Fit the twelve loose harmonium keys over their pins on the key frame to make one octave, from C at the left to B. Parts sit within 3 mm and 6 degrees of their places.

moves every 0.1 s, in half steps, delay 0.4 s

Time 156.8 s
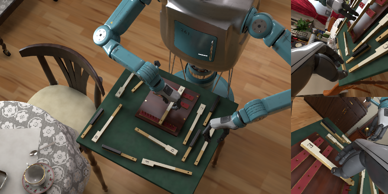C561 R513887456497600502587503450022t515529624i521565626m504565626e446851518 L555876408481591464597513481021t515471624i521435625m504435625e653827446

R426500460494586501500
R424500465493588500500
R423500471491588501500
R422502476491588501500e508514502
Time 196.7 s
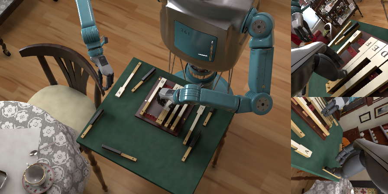C561 R441874474478591466566488426022t515528625i521565626m504565625e423821576 L509891457493600497585504447016t515469624i521438625m504439625e600863442

L500498500t500505499i500497500m500496500
L500488500t500507499
L503474498498500501500t500505500
L510464494497500502500
L530466485494498506500
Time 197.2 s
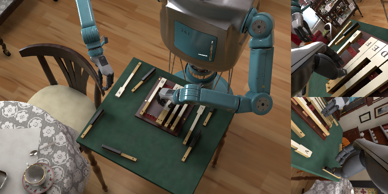C561 R441874474478591466566488426022t515528625i521565626m504565625e423821576 L510891457493600497585504447013t515466624i521438625m504439625e600863442

L553478472490496510500
L575492462484496516500
L589504454480494518500
L592514452480494518500
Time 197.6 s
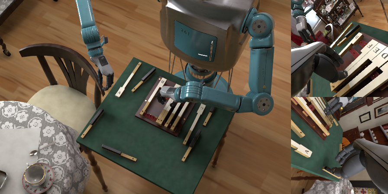C561 R441874474478591466566488426022t515528625i521565626m504565625e423821576 L511885456492600495585504447022t515472624i521435625m504435625e600861441

L589524454480494518500
L573528463483496514500
L551524473489496509500
L528516484494498506500
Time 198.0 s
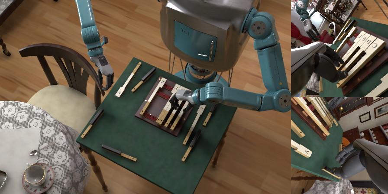C561 R441874474478591466566488426022t515528625i521565626m504565625e423821576 L526884447481597483586508450022t515472624i521435625m504435625e620859442

L510508494
hold
hold
L493512492514498485500
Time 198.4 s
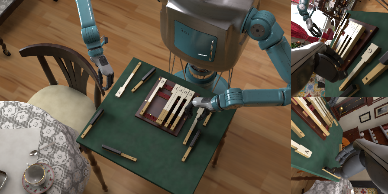C561 R441874474478591466566488426022t515528625i521565626m504565625e423821576 L540889439473592473587512452022t515472624i521435625m504435625e642852449

L489524485528498472500
L484536479538500462500
L485544481540500461500
L489538488526500473500
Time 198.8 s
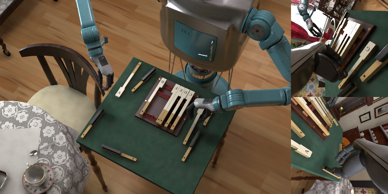C561 R441874474478591466566488426022t515528625i521565626m504565625e423821576 L540889439473593473587512452022t515472624i521435625m504435625e644851450

L495526496510500490500
L500514500
hold
hold
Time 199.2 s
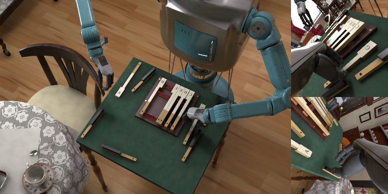C561 R441874474478591466566489426022t515528625i521565626m504565625e423821576 L538898436498600498589501454022t515472624i521435625m504435625e629856443

hold
Lt500491500i500508500m500508500
hold
hold
Lt500497500m500503500
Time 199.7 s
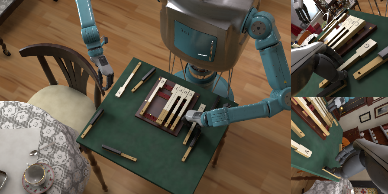C561 R441874474478591466566488426022t515528625i521565626m504565625e423821576 L538900436500600500589500454022t515472624i521435625m504435625e626857442

Lt500495500i500504499m499504500
Lt500492500i500505499m499505500
Lt500490499i500507499m499506499
Lt501488498i499507499m500507498
Lt501486496i499508498m501507496
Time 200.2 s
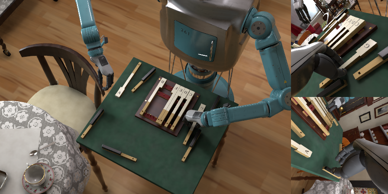C561 R441874474478591466566488426022t515528625i521565626m504565625e423821576 L538900436500600500589500454010t515466624i521441626m504441626e626857442

Lt501485495i499508497m502507495
hold
hold
hold
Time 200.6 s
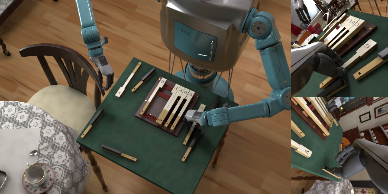C561 R441874474478591466566488426022t515528625i521565626m504565625e423821576 L538900436500600500589500454007t515465626i521443626m503443626e626857442

L500482500
L500458500
L498430501
L492418507
L473438520
L449466539502502499500
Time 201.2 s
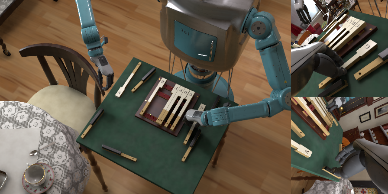C561 R441874474478591466566488426022t515528625i521565626m504565625e423821576 L538898436500600500589500454007t515465626i521443626m505443625e626856442

L421488559502504499500
L402496575502504499500
L394500580502504499500
L399504577502504499500
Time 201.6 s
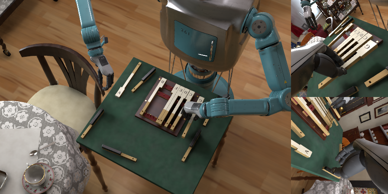C561 R441874474478591466566489426022t515528625i521565626m504565625e423821576 L534884439500600500589500454007t515465626i521443626m505443625e623853438

L422508561
L446512543501502502500
L472514523
L489512509
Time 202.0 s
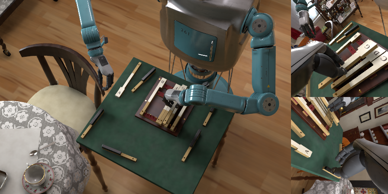C561 R441874474478591466566489426022t515528625i521565626m504565625e423821576 L514883454501600501587499451007t515465626i521443626m505443625e604857437

hold
hold
hold
L502502499
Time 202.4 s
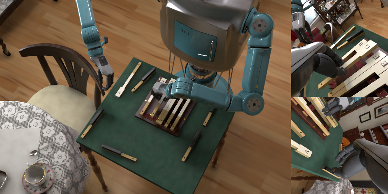C561 R441874474478591466566489426022t515528625i521565626m504565625e423821576 L505886462502600502587500450007t515465626i521443626m505443625e591859440

L500506500503502498500
L501508502
L500508500
L500508500
L500510500498500501500
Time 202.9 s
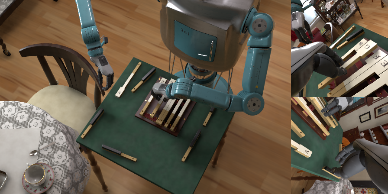C561 R441874474478591466566488426022t515528625i521565626m504565625e423821576 L505887462501600502587500450007t515465626i521443626m505443625e591860440

L501510502497502502500
L501510502495502503500
L501510502495500503500
L501512502
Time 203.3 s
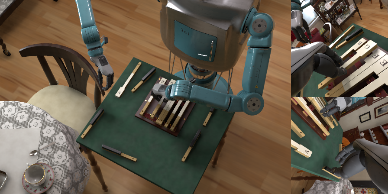C561 R441874474478591466566488426022t515528625i521565626m504565625e423821576 L505888462502600503586500449007t515465626i521443626m505443625e591860441

L500510500497500499500
hold
L500500500498500501500
hold
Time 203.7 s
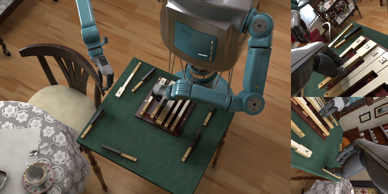C561 R441874474478591466566488426022t515528625i521565626m504565625e423821576 L505891462500600500586500449007t515465626i521443626m505443625e592861441

hold
Lt500509500i500498500m500495500
Lt500514499i500497500m500492500
Lt502513498i500496500m500489499
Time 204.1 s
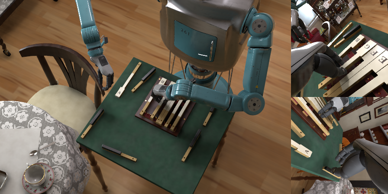C561 R441874474478591466566488426022t515528625i521565626m504565625e423821576 L505892462500600499586499449007t515465626i521443626m505443625e592862442

Lt501514498i500498500m500496500
Lt500513499i500501500m500502500
Lt499508502m500505501
Lt498499502
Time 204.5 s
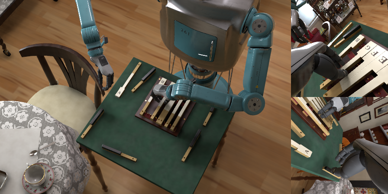C561 R441874474478591466566488426022t515528625i521565626m504565625e423821576 L505891463500600499586500449017t515471625i521441626m505438625e592862442

hold
Lt497497501m500501500
Lt495497500
Lt494497500
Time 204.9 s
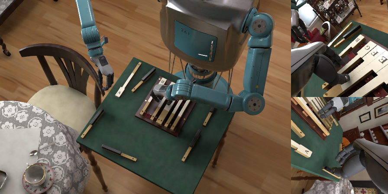C561 R441874474478591466566488426022t515528625i521565626m504565625e423821576 L505891462500600499586500449029t515483624i521441626m505438625e592862442

Lt494498499
hold
R499500498499506498500 L499498498t505489498i500493499m500496500
R499502491497516495500 L500490500t507488498
R500504484495532487500 L502476496t506491499
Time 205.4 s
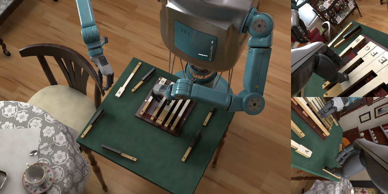C561 R441874474478591466566488426022t515528625i521565626m504565625e423821576 L505891463500600499586499449026t512481626i521441626m505439625e592861441

R499506475492548479500 L509464492498498501500t501498500
R496508470492562474500e502534487 L520462482497496502500t499502500
R495508471493570472500 L535472464493494504500t499502500
R494508473492576470500 L551482448491490505500
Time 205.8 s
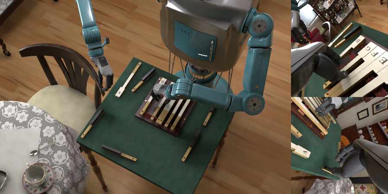C561 R441874473478592467559486421022t515528625i521565626m504565625e423821576 L505890462500600499586499449020t515471624i521436625m505436625e592861441

R492508474490582471500 L566486434488486507500
R492508479490588471500 L576486424484486509500
R494508485490590471500 L582488418484484509500
R497510490493590472500e521562428 L581488416485484511500
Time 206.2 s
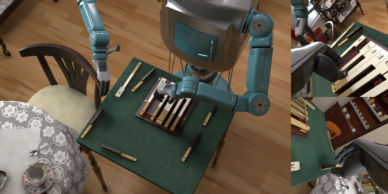C561 R440876467481594471516474405022t515528625i521565626m504565625e424827573 L510883457498600495588499452022t515472624i521434625m505435625e596858439

R500512496494592473500e526560418 L582488418485484511500
R503512501498592476500 L582488418485484511500
R507510505499592478500 L582488418485484511500
R514512508499588478500e546544411 L579488420486486512500
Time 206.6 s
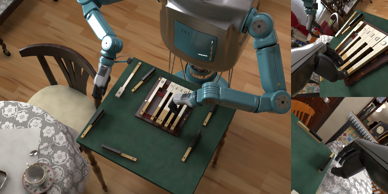C561 R439878463485596475452471417022t515528625i521565626m504565625e426839564 L526880440492598484593501462022t515472624i521434625m505435625e616855437

R516510507500566484500e526508429 L558492441489490509500
R515506503503544489500e487442441 L536496463494492506500
R509504504502534492500e467406447 L524496474496494505500
R504504507503532494500e474410455 L523498475495496503500
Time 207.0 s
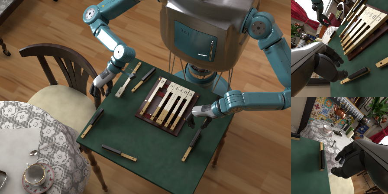C561 R440880463489597480408482465022t515528625i521565626m504565625e433851547 L542877422486595473596506472022t515472624i521434625m505435625e637847442

R506504506502532492500e489432460 L524498477497496502500
R509504504499536491500e498440457 L524496477498496504500
R517508506500552488500e509438444 L525498476496496505500
R525510507502564487500e520444438 L522498478495496503500
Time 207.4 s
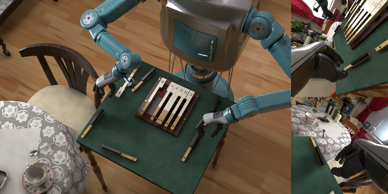C561 R443881464490598483401490497022t515528625i521565626m504565625e432844534 L550876414483593467597509477022t515472624i521434625m505435625e647841446

R524508505503554489500e520464451 L513498486
R516506504502536492500e515482470
hold
R503502501500504500500
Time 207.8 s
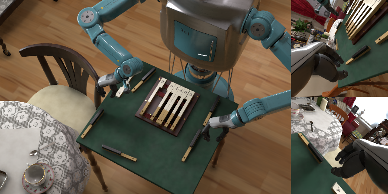C561 R446883466492599486404497529022t515528625i521565626m504565625e431830524 L555875409482592464597511480022t515472624i521434625m505435625e651837447

hold
R500500500500500500500
L500500500
B495500500
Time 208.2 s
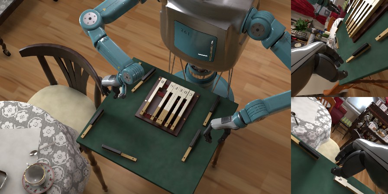C561 R449884467494599489413500549022t515528625i521565626m504565625e434825517 L556875407482591464597511480022t515472624i521434625m505435625e652836448

B484500501
B469500501
B455500501
B447499501
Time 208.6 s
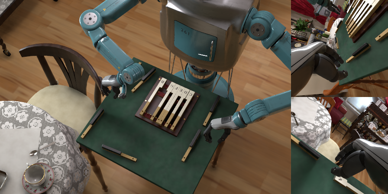C561 R449884467494599489413500549022t515528625i521565626m504565625e434825517 L556875408482591464597511480022t515472624i521434625m505435625e652836448

B445499501
B449499501
B457499501
B470500501
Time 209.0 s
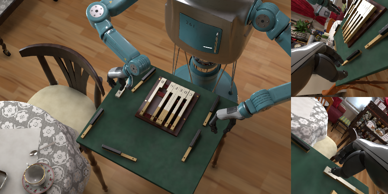C561 R457884479494599489413500549022t515528625i521565626m504565625e441825527 L564875421482591464597511480022t515472624i521434625m505435625e658836459

B486500500
hold
hold
hold
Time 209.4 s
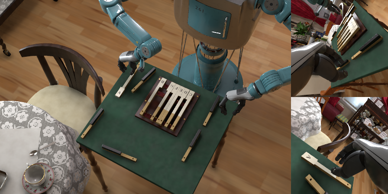C561 R467884498494599488413500549022t515528625i521565626m504565625e451825547 L575875440482591463597511481022t515472624i521434625m505435625e669836479

hold
hold
hold
R499510498503500498500
